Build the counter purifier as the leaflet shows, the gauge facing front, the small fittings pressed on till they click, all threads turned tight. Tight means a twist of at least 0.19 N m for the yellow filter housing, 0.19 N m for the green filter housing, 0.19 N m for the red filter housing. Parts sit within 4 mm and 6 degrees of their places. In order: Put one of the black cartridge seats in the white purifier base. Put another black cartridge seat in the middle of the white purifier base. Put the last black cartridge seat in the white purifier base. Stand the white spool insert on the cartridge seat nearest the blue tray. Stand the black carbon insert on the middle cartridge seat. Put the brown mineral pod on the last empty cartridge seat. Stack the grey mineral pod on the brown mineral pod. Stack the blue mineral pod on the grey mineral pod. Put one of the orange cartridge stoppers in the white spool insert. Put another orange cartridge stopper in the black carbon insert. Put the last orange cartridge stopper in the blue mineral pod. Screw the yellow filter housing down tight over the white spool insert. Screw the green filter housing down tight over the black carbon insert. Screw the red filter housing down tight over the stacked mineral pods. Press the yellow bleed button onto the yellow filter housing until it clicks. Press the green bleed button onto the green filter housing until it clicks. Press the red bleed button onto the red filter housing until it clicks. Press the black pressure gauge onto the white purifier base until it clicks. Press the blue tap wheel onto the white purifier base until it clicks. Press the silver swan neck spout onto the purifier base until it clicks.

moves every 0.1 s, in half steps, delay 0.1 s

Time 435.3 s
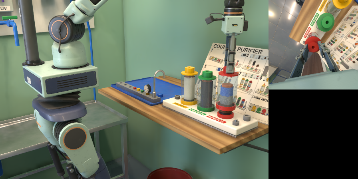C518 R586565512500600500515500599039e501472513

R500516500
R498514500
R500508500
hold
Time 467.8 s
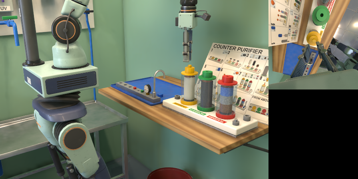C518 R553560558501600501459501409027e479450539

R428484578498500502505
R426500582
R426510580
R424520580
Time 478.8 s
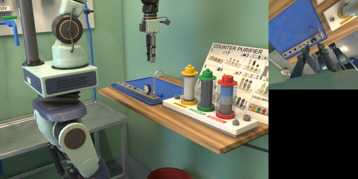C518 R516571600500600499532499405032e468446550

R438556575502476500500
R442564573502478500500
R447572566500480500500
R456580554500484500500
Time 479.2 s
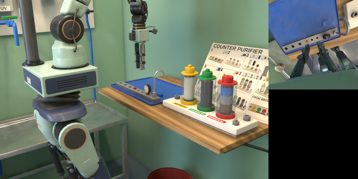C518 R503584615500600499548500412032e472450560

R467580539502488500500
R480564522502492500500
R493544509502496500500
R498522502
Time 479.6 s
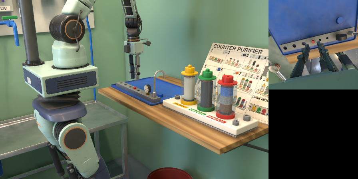C518 R497599623500600499555499416032e477459573

hold
hold
hold
R500512498
R500524498
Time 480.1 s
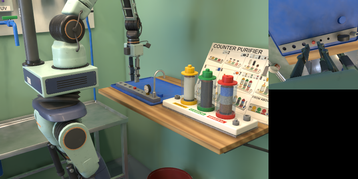C518 R497601623500600500555500416032e478460574

R500534498
R500538498
R500532498
R502522500
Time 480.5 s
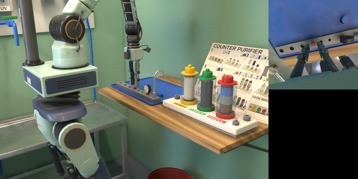C518 R497608622500600500555500416032e480464578

R500510500
R500504500
hold
hold
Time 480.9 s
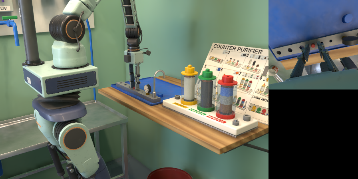C518 R497611622500600500555500416032e481466579

R500500500500500500468
hold
hold
hold
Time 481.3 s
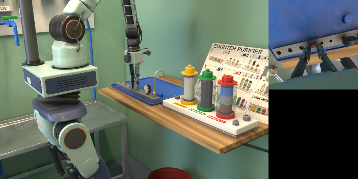C518 R497611622500600500555500416017e481466580

hold
hold
hold
hold
R500484500
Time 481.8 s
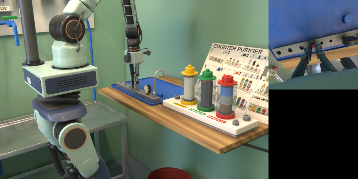C518 R497611622500600500555500416014e481466580

R500468500
R504446496
R509430487
R522418472
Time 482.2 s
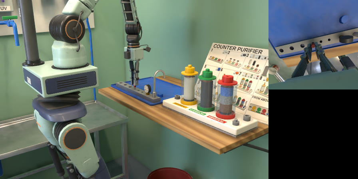C518 R497604622500600500555500416014e479462576

R533412461e486456427
R542416448
R549422438
R553432434
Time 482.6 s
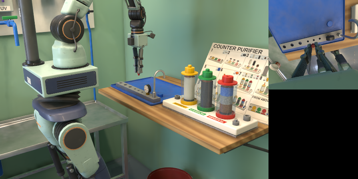C518 R504586614500600500555500416014e475452561

R557440429
R560446427
R562448423
R564452421
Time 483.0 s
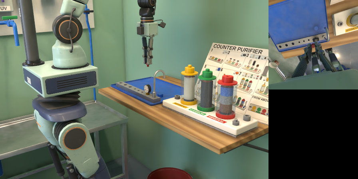C518 R516572599500600500555500416014e470446549

R566456418
R564464419
R564468421
R568468418
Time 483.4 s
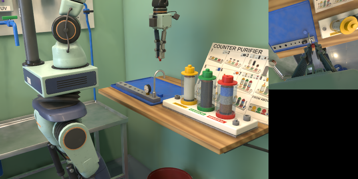C518 R529562582500600500555500416014e468445541

R568470416
R567474414
R567478414
R568480416500500500500
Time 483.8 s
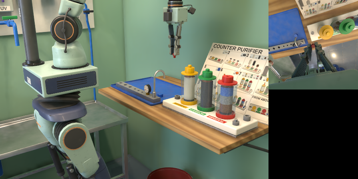C518 R544556564500600500555500416014e471446536

R568482416
R568486416
R567490414e541526467
R567496414e545532464
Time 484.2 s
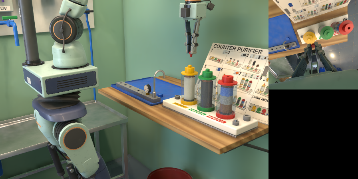C518 R559552545499600501555501416014e479450530

R569498412e547536466
R569506414e552542468
R566514418
R562528423
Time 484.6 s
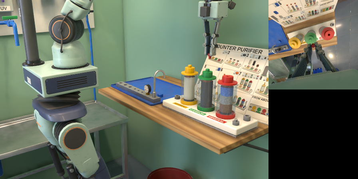C518 R574551527499600501555501416014e490458523

R553538436
R535542457
R516536479
R504518496
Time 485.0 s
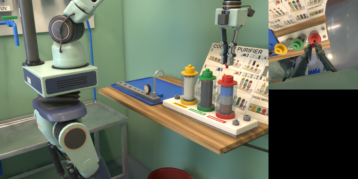C518 R585559513499600501555501416014e500469517

hold
hold
hold
R500512500
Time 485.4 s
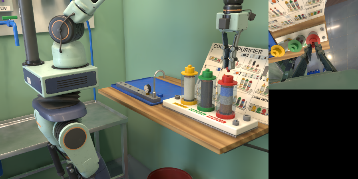C518 R585561512500600500555500416014e500469517

R500524500
R500530500
R500526502
R500526502
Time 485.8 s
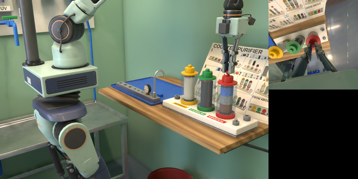C518 R585566512500600500555500416014e501471517

R500526500
R500528500
R500534502
R500536502
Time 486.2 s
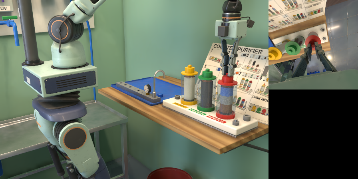C518 R585567512501600500555499416014e502471516

R500532502
R500516500
R500500500
R500498502
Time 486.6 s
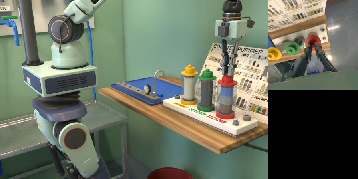C518 R585567512500600500555500416014e502471517

R500496502
hold
hold
R500498500
R500500500500500500513
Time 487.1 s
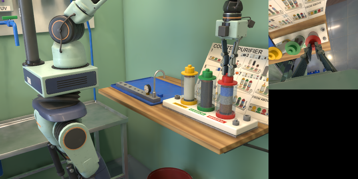C518 R585567512500600500555500416014e502471517

hold
hold
R500502500
R500500500
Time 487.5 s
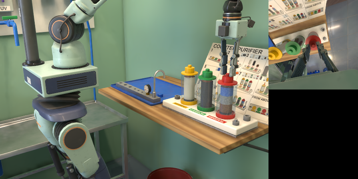C518 R585567512500600500555500416028e502471517

R498484502
R494466506500504500500
R480450524500514500500
R463442543500524500500
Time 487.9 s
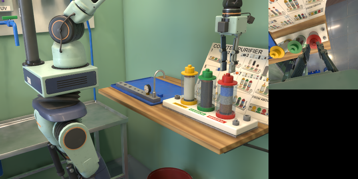C518 R584562513500600500553500415027e501469517

R445446565500534500500
R436460573500540500505
R432472580500544502500
R430480584500546502500
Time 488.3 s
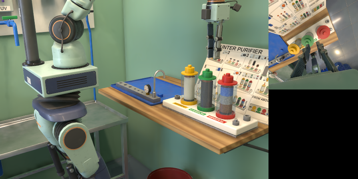C518 R572552527501600500529500404029e490458524

R430490582500546502500
R428496584500546502500
R428502584500546502500e450474526
R430506584500546500500
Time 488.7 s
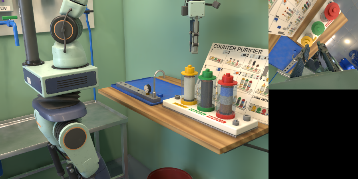C518 R557550546500600500495500400032e478449533

R430510582500546500500
R428516584500546502500
R428522584500546502500
R432528582500546500500
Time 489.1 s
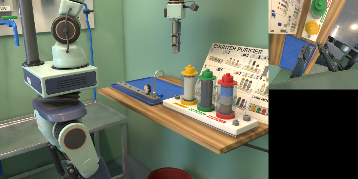C518 R541553563500600499461500408032e468444539

R432534580502544500500
R434542580502542500500
R436550575502542502500
R441558569500538502500
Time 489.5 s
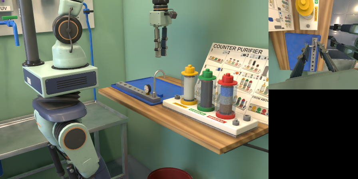C518 R527561581501600500434500425032e463443545

R447570562500534500500
R452578556502530500500
R463584541502524500500
R474588528500518500500
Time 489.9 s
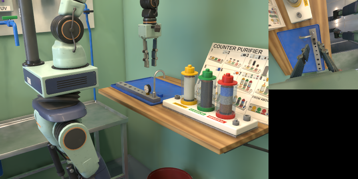C518 R516577594500600500418500443032e466446553

R489568515
R496544506502502500500e529516512
R498520500
hold
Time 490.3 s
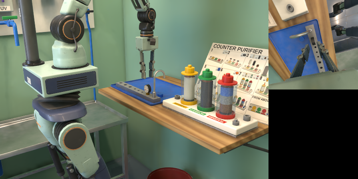C518 R513590597500600500414500448032e474451560

hold
hold
R500518500
R500540500
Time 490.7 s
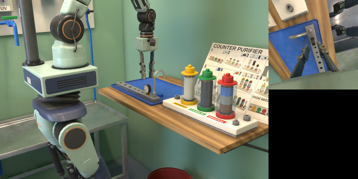C518 R513591597500600500414500448032e474451560

R500558500
R500564500
R500552500
R500534500
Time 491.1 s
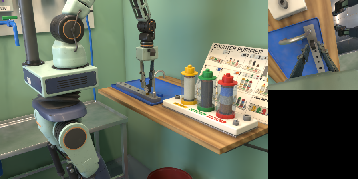C518 R513603597500600500414500448032e481457565

R500516500
hold
hold
R500498498500500500468
